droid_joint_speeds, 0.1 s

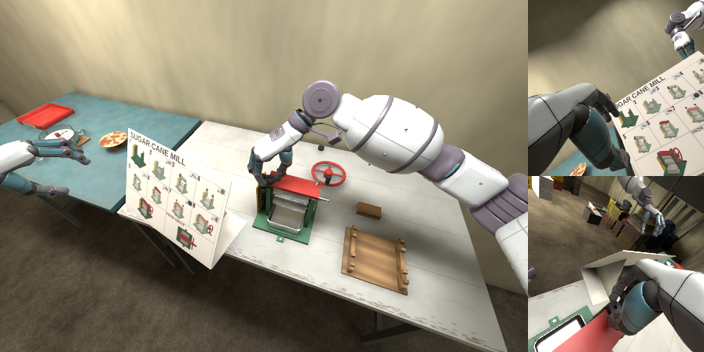R joints 79 40 -61 110 95 -75 -39, 582 -18 204, -1 3 -100, -18 98 3, 21, tips 21 36 154, 34 79 155, 9 76 154. L joints 106 107 -102 117 151 -22 -73, 539 500 263, 45 -29 -85, -72 45 -53, 71, tips 21 -12 153, 34 -104 155, 9 -104 154. Torso joints 509. Base. Head 0 48. Camera 174 0 658, 67 0 -74, 0 -100 0

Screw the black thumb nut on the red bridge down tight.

[-0.02, 0.04, 0.00, 0.08, -0.12, 0.09, 0.24, 0.98, 0.005, 0.059, -0.025, -0.002, -0.033, -0.010, -0.001, -0.026, -0.013, 0.00, 0.00, 0.00, 0.01, 0.00, 0.00, 0.00, 0.40, 0.000, 0.000, 0.000, 0.000, 0.000, 0.000, 0.000, 0.000, 0.000, 0.000, 0.000, 0.000, 0.00, 0.00, 0.00]
